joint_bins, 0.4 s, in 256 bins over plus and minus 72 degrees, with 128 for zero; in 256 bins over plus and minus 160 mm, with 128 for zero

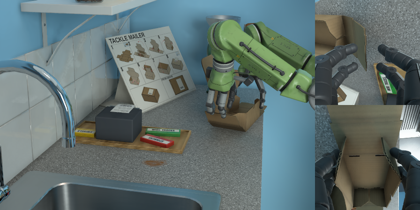R joints 7 -29 79 64 136 152 -59, 448 -170 45, 2 30 -95, -100 7 0, 82, tips 19 -52 150, 18 45 151, -18 61 149, -18 -62 149. L joints 4 -29 87 64 136 157 26, 461 134 110, 9 -36 -93, 10 93 -35, 32, tips 19 24 147, 18 -24 147, -18 -25 147, -18 25 147. Torso joints 742. Base. Camera 121 1423 532, 37 -88 -30, -92 -40 1

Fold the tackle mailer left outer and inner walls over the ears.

128 128 128 128 128 128 128 135 128 126 128 128 132 129 128 134 129 128 121 129 133 130 123 129 133 126 126 65 128 128 128 128 128 128 128 128 128 128 128 128 128 128 128 128
